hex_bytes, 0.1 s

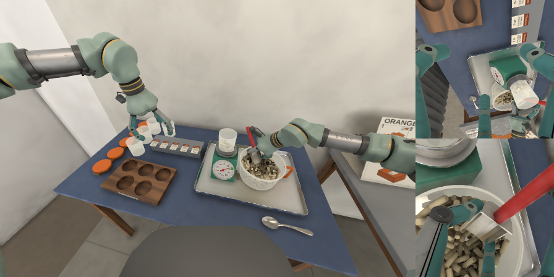R 205 463 464, -35 80 48, 83 2 56, 88, tips 0 -11 147, 67 41 145, -54 41 145. L -184 297 403, 15 98 10, -13 -9 99, 96, tips 0 56 147, 48 -28 147, -49 -28 147. Base. Head 0 40. Camera 1366, 0 65 76, 100 0 0

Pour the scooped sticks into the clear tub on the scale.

7877F982C8008008007B4800800800800800800800800800800800800800800800522800800800800800800800800800800800800800800
